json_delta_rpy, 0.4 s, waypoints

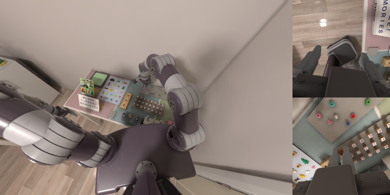R 515 -76 145, 2 0 -100, -82 -57 -1, 11. L 263 445 235, 0 1 -100, 74 -68 0, 94. Base. Camera 8 -9 856, 49 -8 -87, -15 -99 0

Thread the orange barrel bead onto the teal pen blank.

{"right": {"position": {"x": -74.8, "y": 47.3, "z": 43.1}, "rotation": {"roll": 0.0, "pitch": 0.5, "yaw": 0.0}, "grip": 0.00}, "left": {"position": {"x": 0.2, "y": 0.1, "z": 0.0}}, "base": {"forward": 0.1, "left": -0.2, "turn_left": 0.0}}
